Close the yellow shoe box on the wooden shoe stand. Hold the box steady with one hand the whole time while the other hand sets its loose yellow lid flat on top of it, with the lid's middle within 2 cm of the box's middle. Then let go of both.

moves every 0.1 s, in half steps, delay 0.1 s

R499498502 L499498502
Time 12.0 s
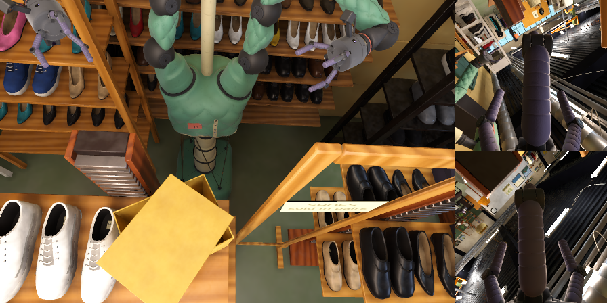C564 R415625369557507418582485555102e451607468 L560626369413507451550504413102e553605462

R502498501499500502500 L499498502498500499500
R504498500500498504500 L496500500497500498500
R513500499496496510500 L493506496494502494500
R520502494494494517500 L488510493490502489500
R530504490491492525500 L485516486485504486500
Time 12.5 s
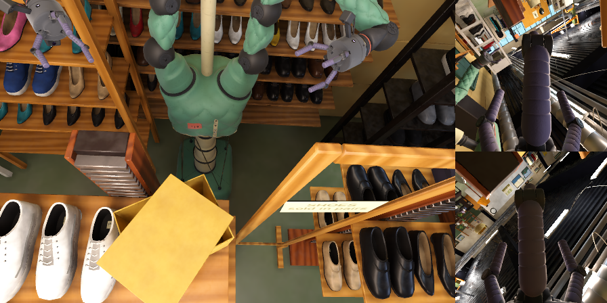C564 R416625369557508418582487556102e451607469 L559627369413508451550502413102e554605462

R537506486491492532500 L480520483480504483500
R544508483489490536500 L476524478478504479500
R550508480489488540500 L473528476477504476500
R556510478488488542500 L470532472474506474500
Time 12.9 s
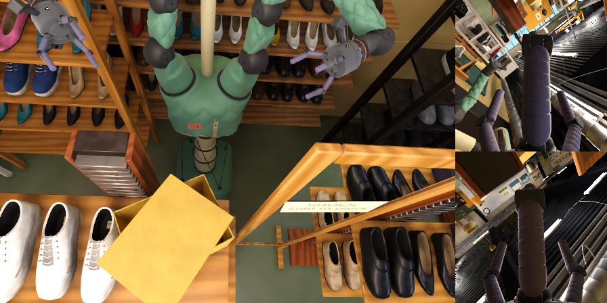C564 R422626366559513421580502560102e449608474 L557630366413511452547490412102e556606462

R559512478488486545500 L467534470472506473500
R563512475487488544500 L466536467469506471500
R566512473487486544500 L465538466469506471500
R569512473487486544500 L463540465468506468500
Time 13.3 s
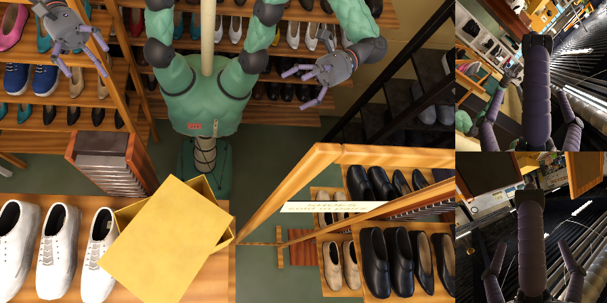C564 R431628362561523424572525565102e441612482 L551636361413516453541470414102e559606462

R569514473488486545500 L460542463468506468500
R570516471488488545500 L458542462468506468500
R571516469487488546500 L459544460466506467500
R571514469486488545500 L460544458466506467500
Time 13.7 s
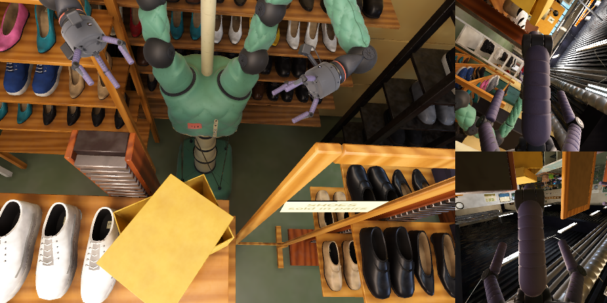C564 R443631357560533427558546568102e429616486 L545643355415523453530448420102e562607460

R571514469486488545500 L458546457466506467500
R571514469487488544500 L458548457466506467500
R571514469487488544500 L457548456466506467500
R571512469487488544500 L458550455466506467500
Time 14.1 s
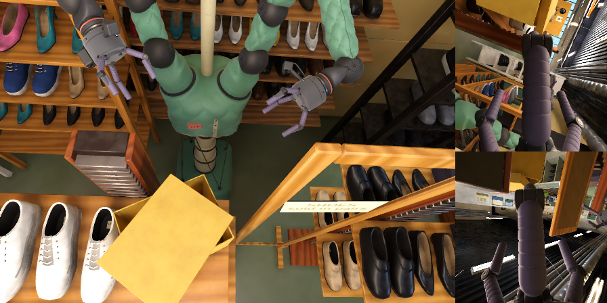C564 R454634351555543428539563567102e416618482 L538651347418529451516429431102e566608458

R570514471486488545477 L458550455466506467496
R569514470486488545500 L458550455466506467500
R566514470486488545500 L457550456466506464500
R562514468484488544500 L457548456466506464500
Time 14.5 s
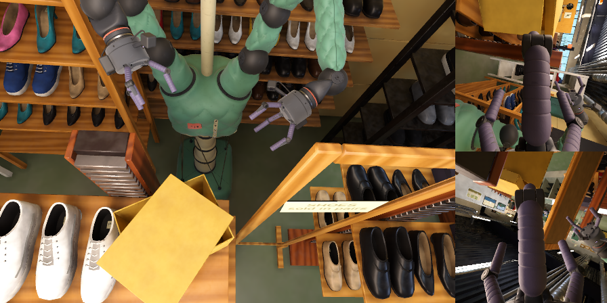C564 R466637346547551428516575565102e409617472 L531659339421534448499416446102e569609453

R560514469486488545500 L456548458465506466500
R553514467484488544500 L455548455466508467500
R549512467485490543500 L454548457466508467500
R544514464485490543500 L455546455466506467500
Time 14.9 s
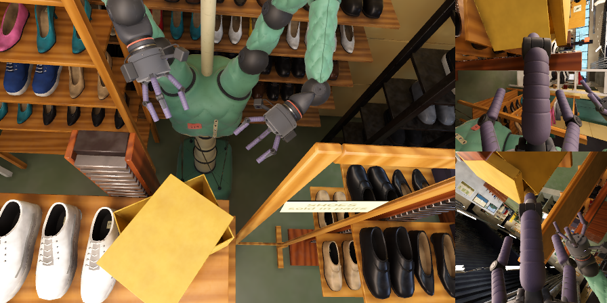C564 R475640340538557427492581559079e409614460 L524668332426539444480409464098e570610446

R539512463487490544500 L456546458465506466500
R532512464486490545500 L458546457466506467500
R528514463486488545500 L460546458466506467500
R521516463484488544500 L467546455466506467500
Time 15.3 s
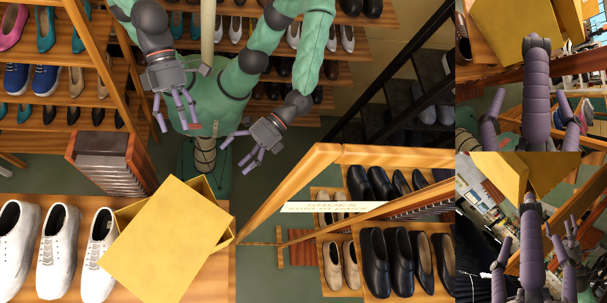C564 R482642334528560425469580552079e414612450 L517676324431541440461409482098e570612438

R514516462484488544500 L472550454465506466500
R506518464484490544500 L480554452465506466500
R499520464484490544500 L489558453466506467500
R490520463484490544500 L499560452468506468500
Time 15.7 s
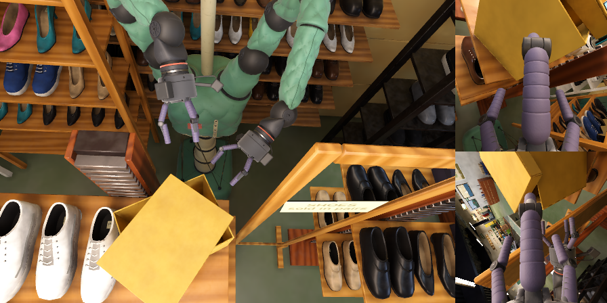C564 R485645327518559421446573542079e419610443 L511684316436541435445417501098e568616430

R485522464484490544500 L509562451468506468500
R478522467485490543500 L519562451470504469500
R474524470487490539500 L525562452471504470500
R474522474488490535500 L528556456474502474500
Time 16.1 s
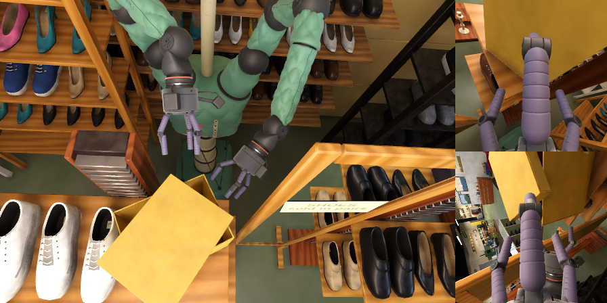C564 R483649321508556417427560533079e422610439 L512695308441540430431430518098e566623422

R476520478490492531500 L527550460477502476500
R479514484491494525500 L525540468481502481500
R483510489493496519500 L521528478487500487500
R489506495495498511500 L515516488491500492500
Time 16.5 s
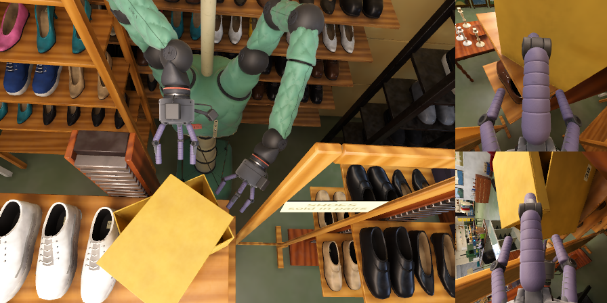C564 R479653316503552414416547526079e423610437 L516704301445539426423443528098e564630417

L508506495
hold
hold
hold
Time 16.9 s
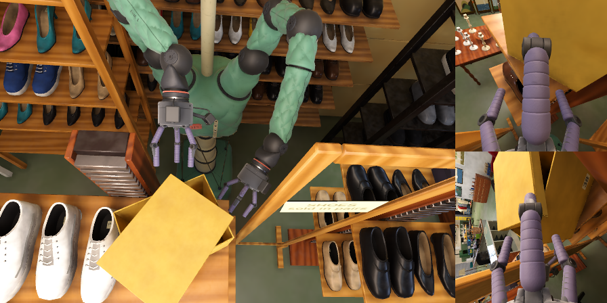C564 R478654315501550413413543524079e424611436 L518706299446538425421447530098e564633415

hold
hold
R498496503 L500496504
R499494506 L499494506
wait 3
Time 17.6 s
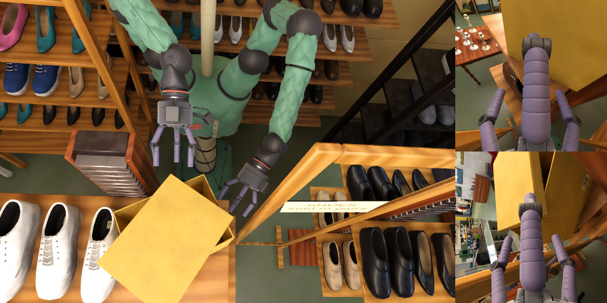C564 R478654315501550413413543524079e424611436 L518706299446538425421447530098e564633416

hold
R500502493 L489498495
R501506484 L480498490
R499514471500498500500 L471500482e491506473
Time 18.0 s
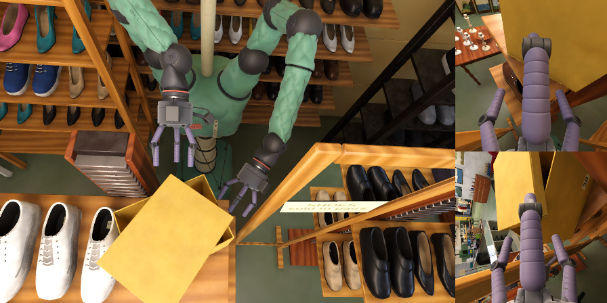C564 R478654315501550413413543524079e424611436 L517706299446538425421447530098e564633416

R500520462 L469500481e490506475
R501520461 L471498482e490506475
R501520465 L474498489
R501514472 L483496494
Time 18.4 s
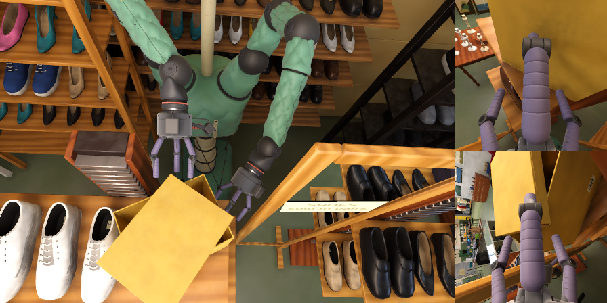C564 R478658308501550414413543524079e426611432 L512707295446538425421447530098e562634412

R501510479 L487496499
R499506487
R498504492
hold
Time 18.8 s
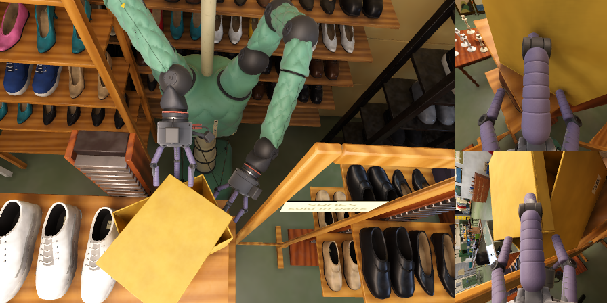C564 R478660305502550414413543524079e428611428 L510707295446538425421447530098e561634411

hold
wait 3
R500496504499500502473
hold
hold
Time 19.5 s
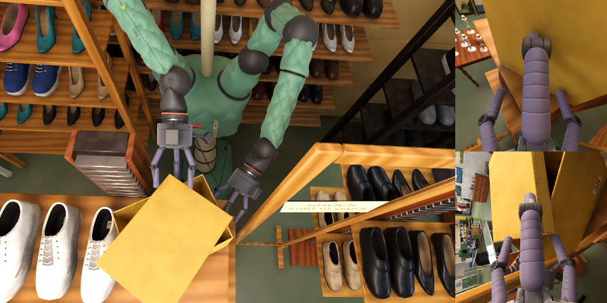C564 R478660304501550413413543523079e428611427 L510707295446538425421447530098e561634411

hold
hold
hold
hold
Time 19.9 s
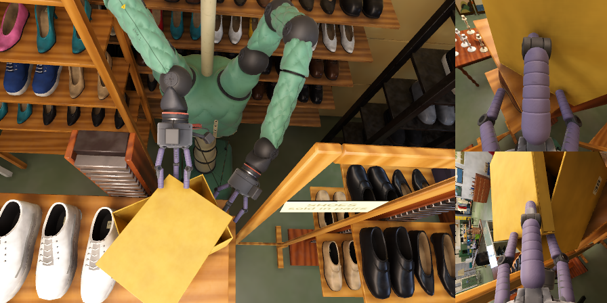C564 R478660304501550413413543523056e428611428 L510707295446538425421447530098e561634411

hold
R498498503500500500496
R499492502504500500500 L499496502
R499484502507502500500
R504474500512506500500
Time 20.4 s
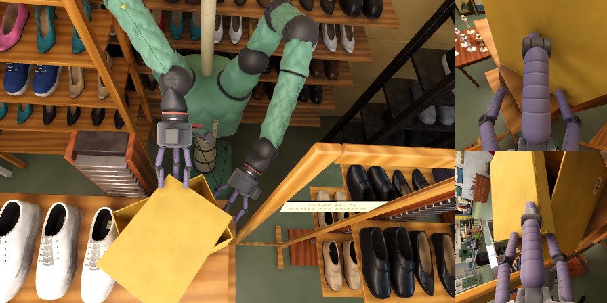C564 R478660304501550413413543524055e428611428 L510707295446538425421447530098e561634411

R511472502514510500500 L497496501
R523476505514520500500
R532484509512528500500
R540490508507536500500
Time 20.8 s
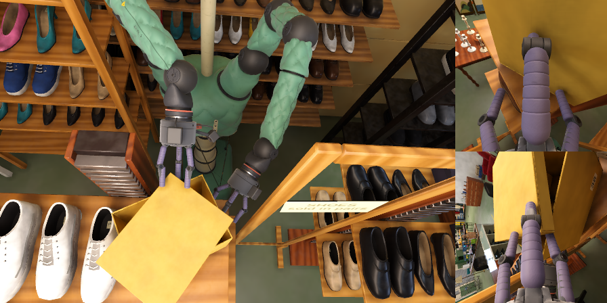C564 R480656304496556418415541533054e430610425 L510706294446538425421447530098e561634411

R542492508506540499500
R543494506503542499500
R543494503503542499500
R538494503503540499500
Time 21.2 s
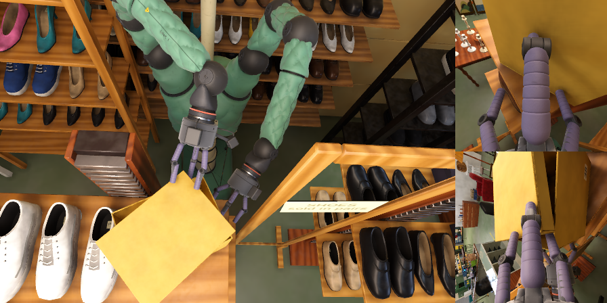C564 R487655305478559422425540552053e440610418 L510706294446538425421447530098e561634411

R533494500504536498500
R525494497502530497500 L498498503
R518494497502524497500
R513494499501516498500
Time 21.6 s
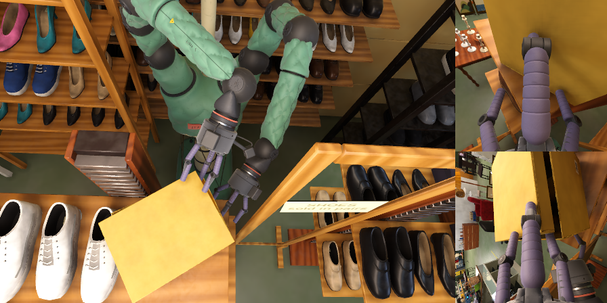C564 R492654304463560429436539566053e452613410 L510707294446538425421447530098e561634411

R506496501501510498500 L495496504
hold
hold
hold
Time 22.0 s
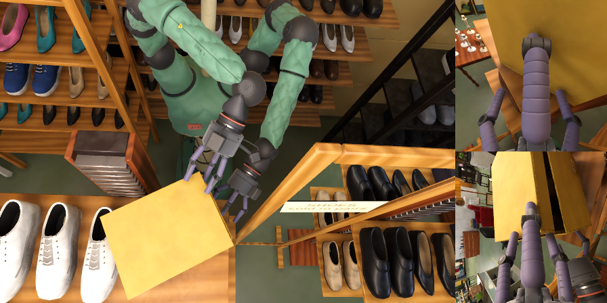C564 R494654304459560432440539570053e456614407 L510707294446538425421447530098e561634411

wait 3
R496498502
L496496502
hold
hold
R497496508
R500496512499502497500
R503496521497502498500
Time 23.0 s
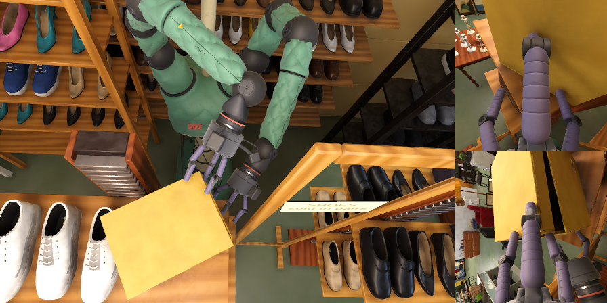C564 R494654304459560432440539570053e456614407 L510707294446538425421447530098e561634411

R507498526495502497500 L496496502
R506506525494500499500
R504514519493500500500
R500522512492500502500
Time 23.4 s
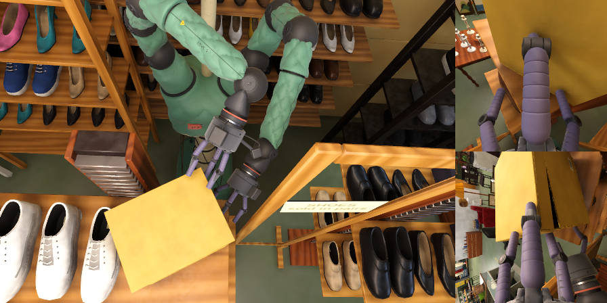C564 R495655307459558430441541569052e456613409 L510706294446538425421447530098e561634411

R500528507492500505500
R500530507492500505500 L497498501
R500530507492500505500
R499532506492500505500 L494498501
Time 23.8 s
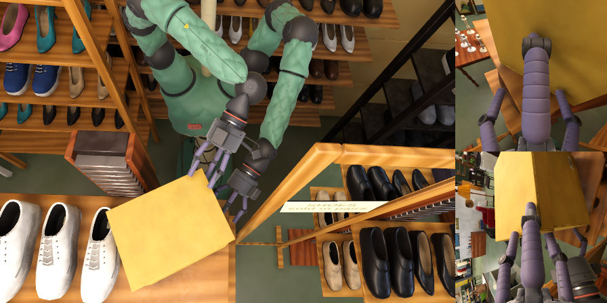C564 R496659308457554427440543567052e456614410 L510706294446538425421447530098e561634411

R499528506492500502500
R499526506493500503500
R500520504494500501500
R498514503 L494496501
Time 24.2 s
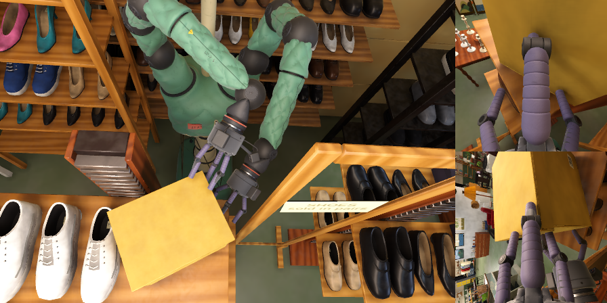C564 R496664308456549425439545565052e457615410 L509707294446538425421447530098e561635411

R498510503497500501500
hold
hold
hold
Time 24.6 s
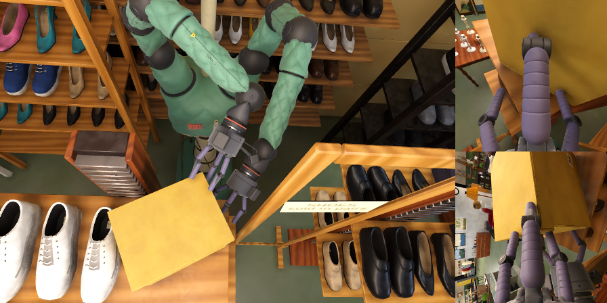C564 R496667308455548424439545565053e458616409 L509707294446538425421447530098e561635410

hold
R498496503501500498532
hold
hold
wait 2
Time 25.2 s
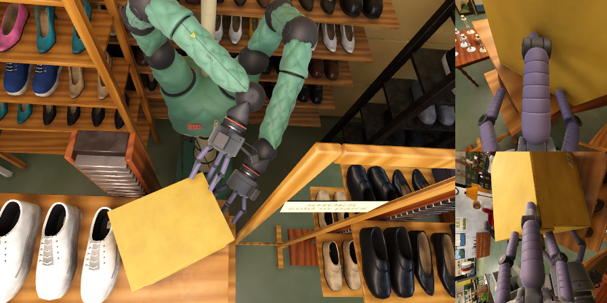C564 R496667309456548425439545565056e458616409 L509707294446538425421447530098e561635410

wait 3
L496496502
hold
R500496507
R508494514
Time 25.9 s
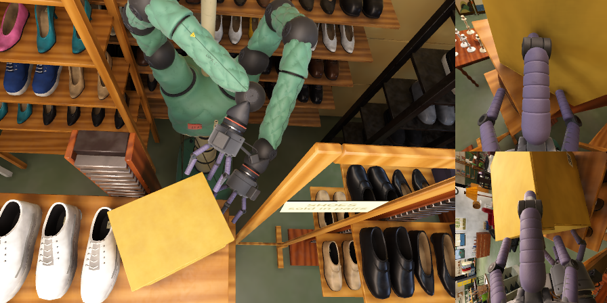C564 R496666309456548425439545565085e458615409 L509706294446538425421447530098e561635410

R519486526 L501496506
R532474539 L511498512
R539458551 L525496520
R540440560 L538492533
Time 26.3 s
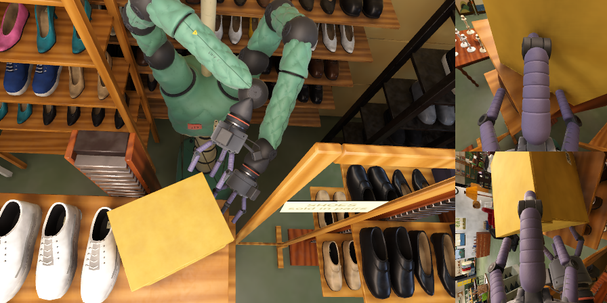C564 R499665311456549425439545565085e459615410 L509706294446538425421447530098e561635411

R536434563 L539484551
R529436556 L530474569
R519448545 L519472575
R510462530 L509472572
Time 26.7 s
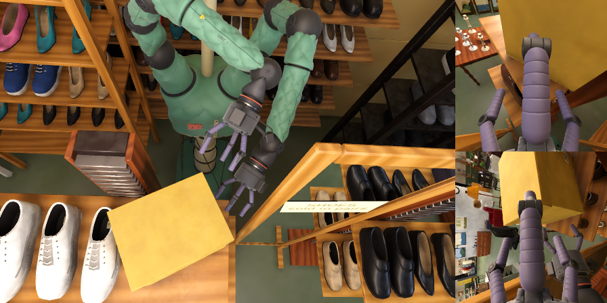C564 R506656321456548424439545565085e460613415 L516705301446538425421447530098e563632417

R504476519 L504478557
L503484540
L501490524502500501500
hold
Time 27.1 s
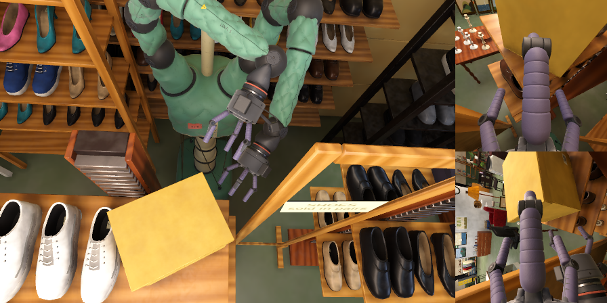C564 R507651324456549425439545565085e461612417 L517701311446538424421447530098e564629427

L497494508
hold
hold
hold
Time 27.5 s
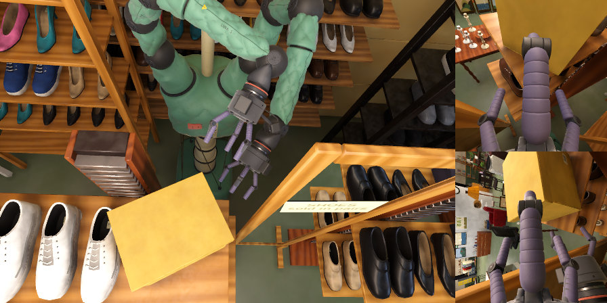C564 R508651324456549425439545565085e461612417 L518701312446538425421446530098e565628429

hold
hold
hold
hold
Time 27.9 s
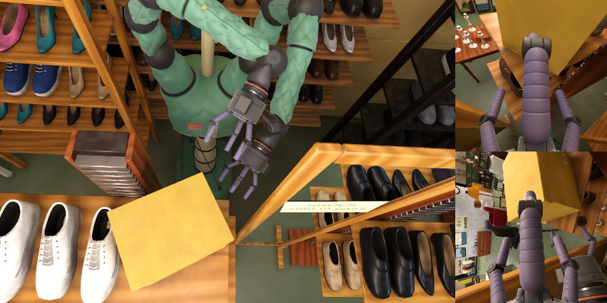C564 R508651324456548425439545565085e461612417 L518701312446538425421446530098e565628429

hold
hold
hold
hold
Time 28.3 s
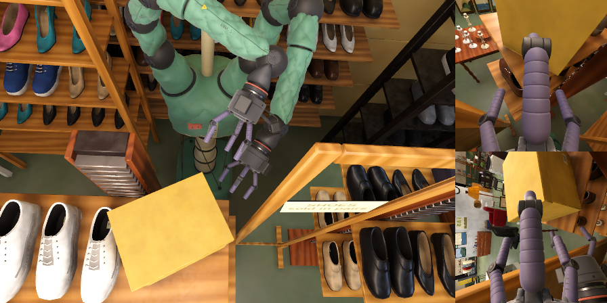C564 R508651324456548425439545565085e461612417 L518701312446538425421446530098e565628429

done
